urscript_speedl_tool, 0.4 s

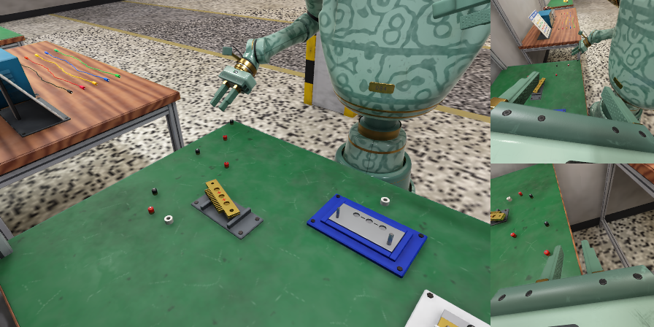R -106 410 899, -63 57 -54, -66 -2 75, 33. L 309 115 516, -68 40 62, 73 30 61, 110. Camera 489, -4 58 82, 100 6 0

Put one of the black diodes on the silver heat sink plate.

speedl(in_tool([-0.097, -0.022, -0.044, -0.14, -0.01, 0.15]), a=5) # right
rq_move(179) # right
speedl(in_tool([0.000, 0.000, 0.000, 0.00, 0.00, 0.00]), a=5) # left
rq_move(0) # left
